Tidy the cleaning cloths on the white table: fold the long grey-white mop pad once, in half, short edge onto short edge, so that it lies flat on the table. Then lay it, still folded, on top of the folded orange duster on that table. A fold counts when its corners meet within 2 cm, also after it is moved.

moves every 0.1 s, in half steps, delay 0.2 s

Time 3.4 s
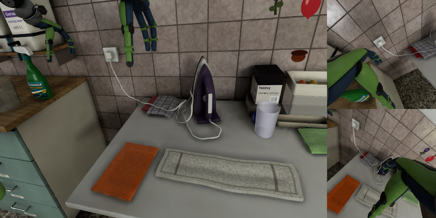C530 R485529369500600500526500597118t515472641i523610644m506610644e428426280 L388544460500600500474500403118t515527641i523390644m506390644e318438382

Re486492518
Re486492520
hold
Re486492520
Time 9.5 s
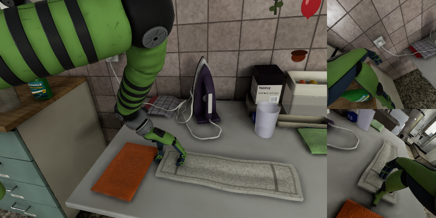C530 R492634387504600499596496471070t515498645i523583643m506583644e492506339 L388544460500600500474500403118t515527641i523390644m506390644e318438382

hold
Rt500501500i500498500m500498500
Rt500504501i500495500m500495500
Rm500495500
Rt500504501i500495500m500495500
Rt500503500i500494500m500495500
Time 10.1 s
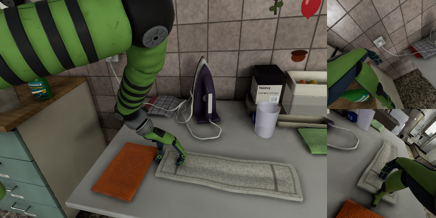C530 R492634387504600499596496471065t515499645i523580644m506580644e492506339 L388544460500600500474500403118t515527641i523390644m506390644e318438382

Rt500503500i500494500m500495500
Rt500504500i500494500m500495500
Rt500505501i500494500m500495500
Rt500505501i500494500m500495500
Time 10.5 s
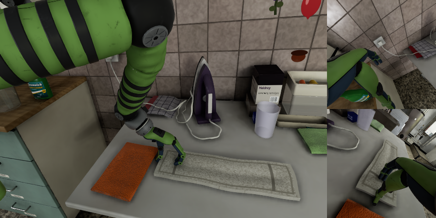C530 R492634387504600499596496471055t515503645i523573644m506574644e492506339 L388544460500600500474500403118t515527641i523390644m506390644e318438382

R497502499t500505501i500494500m500495500
Ri500494499m500495500
Rt500504500i500494499m500495500
Rt500504500i500494500m500495500
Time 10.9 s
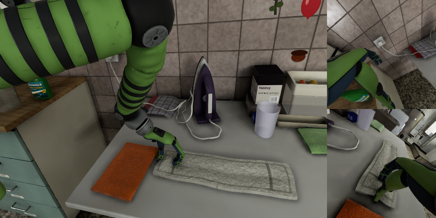C530 R492634387504600499596496471045t515507646i523567644m506568644e492506339 L388544460500600500474500403118t515527641i523390644m506390644e318438382

Rt500505500i500495500m500495500
R497504497t500505500i500495500m500496500
R497504497t500505500i500495500m500495500
R497502497t500505500i500495500m500496500
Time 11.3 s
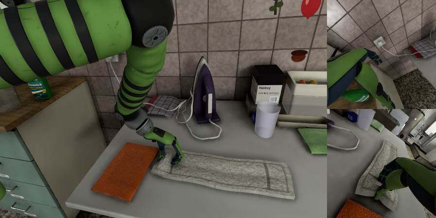C530 R492634387504600499596496471035t515511646i523562644m506562643e492506339 L388544460500600500474500403118t515527641i523390644m506390644e318438382

Rt500505500i500495500m500496500
Rt500505500i500495500m500496500
Rt500505500i500495500m500496500
Rt500505500i500495500m500496501
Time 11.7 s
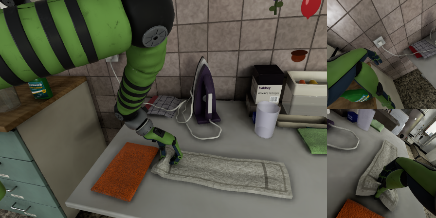C530 R492634387504600499596496471025t515517647i523556644m506557643e492506339 L388544460500600500474500403118t515527641i523390644m506390644e318438382

Rt500505500i500495500m500496501
Rt500505500i500495500m500496500
R497504499t500505500i500495500m500495500
Rt500505500i500495500m500495500
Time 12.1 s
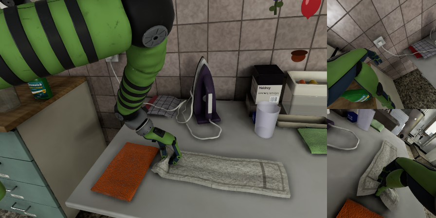C530 R492634387504600499596496471014t515522647i523550644m506552643e492506339 L388544460500600500474500403118t515527641i523390644m506390644e318438382

R497502499t500505500i500495500
Rt500505500i500495500m500496500
Rt500505500i500501500m500495500
Rt500501500m500495500
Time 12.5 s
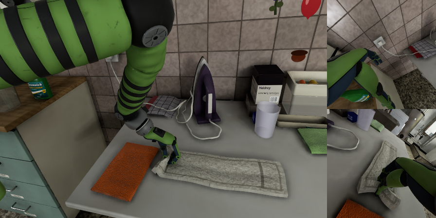C530 R492634387504600499596496471007t515524646i524545644m506547644e492506339 L388544460500600500474500403118t515527641i523390644m506390644e318438382

Ri499499500m500499500
Rt500505500i499495499m500499499
Rt501510500i498492497m499498498
Rt501514500i498491496m499496498
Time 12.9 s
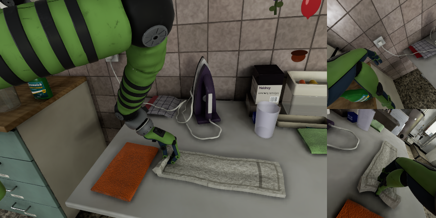C530 R492634387504600499596496471006t515524646i523546644m506546644e492506339 L388544460500600500474500403118t515527641i523390644m506390644e318438382

hold
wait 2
R495494498499500503500
R487458501502500510500
R485416501505500518500
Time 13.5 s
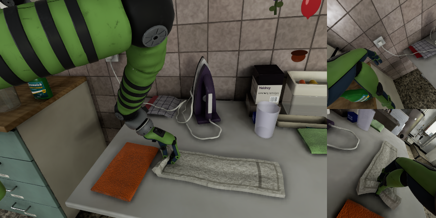C530 R492634387504600499596496471005t515525647i523544644m506546643e492506339 L388544460500600500474500403118t515527641i523390644m506390644e318438382

R509386496505500519500e496392439
R540382487504500516500e495392425
R569390478502500512500e491402422
R584396474502500510500e487408421
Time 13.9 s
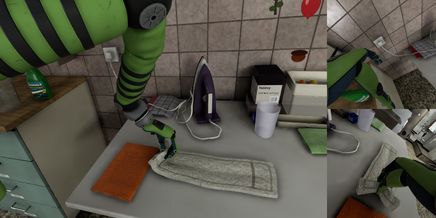C530 R491621387495600501596505471004t515525647i524544644m506545643e492491331 L388544460500600500474500403118t515527641i523390644m506390644e318438382

R590400472504500509500
R594402470504500509500
R597408469503500507500
R604418469503498507500e484452442
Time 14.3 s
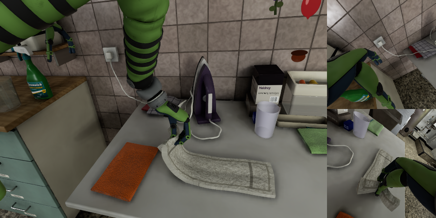C530 R507603382489599503595512471004t515525647i524544644m506545643e489477319 L388544460500600500474500403118t515527641i523390644m506390644e318438382

R611440466504498509500e495478448
R620464462504500509500e506504455
R624498461504500509500e519532467
R621526464503500507500e530556478
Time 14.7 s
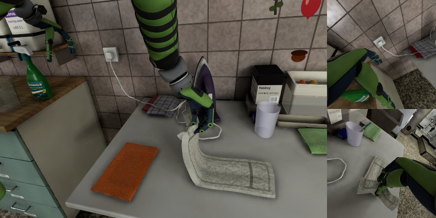C530 R522592378484599504595516472004t515525647i524544644m506545643e487471310 L388544460500600500474500403118t515527641i523390644m506390644e318438382

R613554465503500507500e537578486
R606572468502500506500e540592493
R597584469502500506500e538602498
R594588470e536608503
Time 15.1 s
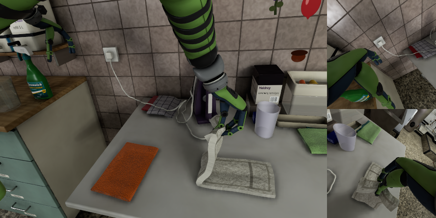C530 R542597372479598505594522472004t515525647i524544644m506545643e493482307 L388544460500600500474500403118t515527641i523390644m506390644e318438382

R592590471501500504500
R588588473503500503500
R579580476
R567572479
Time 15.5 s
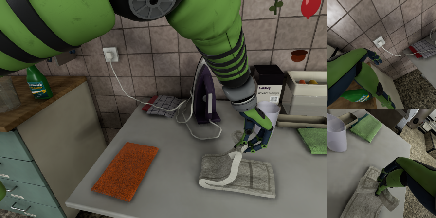C530 R558612368476597506593525473004t515525647i524544644m506545643e498499307 L388544460500600500474500403118t515527641i523390644m506390644e318438382

R555560481
R545552483
R530534488
hold
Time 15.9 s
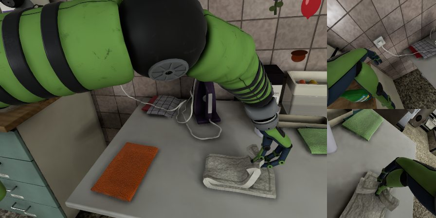C530 R569624365474596507592526473004t515525647i524544644m506545643e500514310 L388544460500600500474500403118t515527641i523390644m506390644e318438382

R503504497500500500500
R499498498
hold
hold
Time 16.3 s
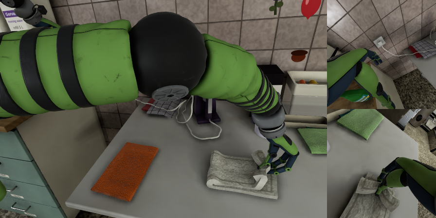C530 R572628364475596507593526473004t515525647i524544644m506545643e500517310 L388544460500600500474500403118t515527641i523390644m506390644e318438382

hold
hold
R497496499
R497494499
R497492499
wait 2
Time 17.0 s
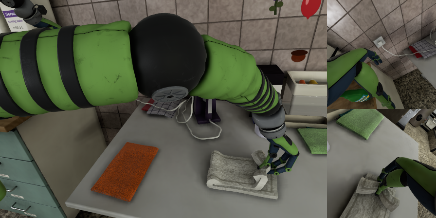C530 R572627364475596507592526473004t515525647i524544644m506545643e500517311 L388544460500600500474500403118t515527641i523390644m506390644e318438382

hold
R497498499i498493497m500497499
R499500498501500497500t501503501i500503500m501507501
R501500497t500486500i501523501m501521501
Rt500474498i502534500m500535500
R503498497t500473497i499531500m500527500
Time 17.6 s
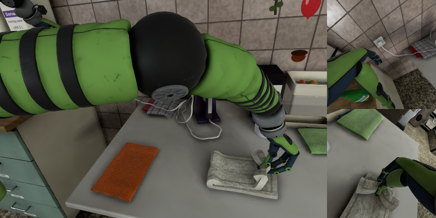C530 R572627364475597507593526473011t515525647i524550644m506552644e500517310 L388544460500600500474500403118t515527641i523390644m506390644e318438382

Ri498519499m500519499
R501496497t500494499
R503494497499500498500
R510482494496500491500i500501500
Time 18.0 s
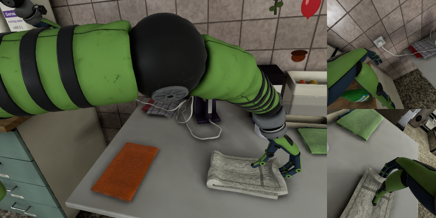C530 R573628363475597507593526473067t515499645i523581644m506581644e500517310 L388544460500600500474500403118t515527641i523390644m506390644e318438382

R519468493494500479500
R515448494492500473500
R502432499491500471500
R467434508492500473500
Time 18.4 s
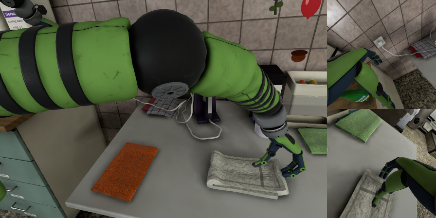C530 R576624363484599505595517472070t515498645i523583644m506584643e500513311 L388544460500600500474500403118t515527641i523390644m506390644e318438382

R430446518493500477500
R395470528495500481500e483422513
R377490532495500482500e486444518
R370506535496500484500e488464524
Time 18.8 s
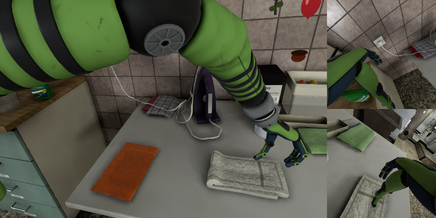C530 R571616364497600501596503472070t515498645i523583644m506584643e497497313 L388544460500600500474500403118t515527641i523390644m506390644e318438382

R367512538496500484500e490480536
R373518536494500485500e493494537
R382524533495500487500
R412540523496500491500
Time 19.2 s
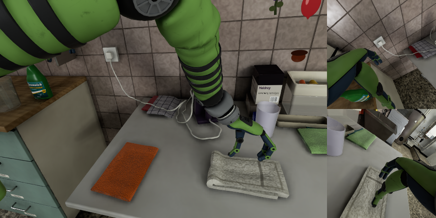C530 R550616370506600499596493472070t515498645i523583644m506584643e495492317 L388544460500600500474500403118t515527641i523390644m506390644e318438382

R445552513
R474560506
R489560500
R496542500
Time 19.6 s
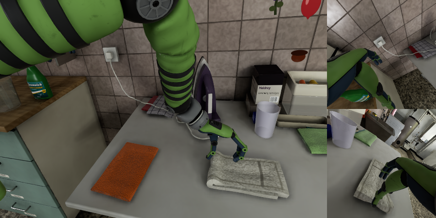C530 R537625374512599497595488472070t515498645i523583644m506584643e496498323 L388544460500600500474500403118t515527641i523390644m506390644e318438382

hold
R497504499
hold
hold
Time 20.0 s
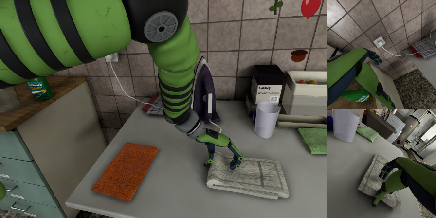C530 R536630374512599497595488472070t515498645i523583644m506584643e496502324 L388544460500600500474500403118t515527641i523390644m506390644e318438382

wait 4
R505472496501500504500t500505501i500494500m500495500e499482487
R515450494503500507500t500511501i500489500m500489500e498464477
R540440487504500511500t500511501i500489500m500489500e497454465
R565450479504498516500t500503501i500498500m500499500e499466460
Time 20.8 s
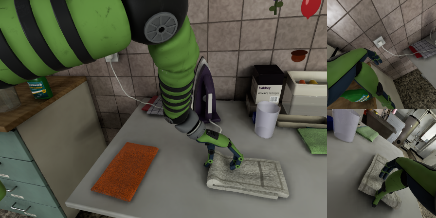C530 R537627373510599497595490472060t515502645i523578644m506579643e496499322 L388544460500600500474500403118t515527641i523390644m506390644e318438382

R592468471505498518500t500501500i500499500m500499500e503488458
R607484467505496519500t500503500i500498500m500499500e508512460
R615494464507496519500t500509501i500494499m500496500
R618500461507496519500t500501500i500499500m500499500
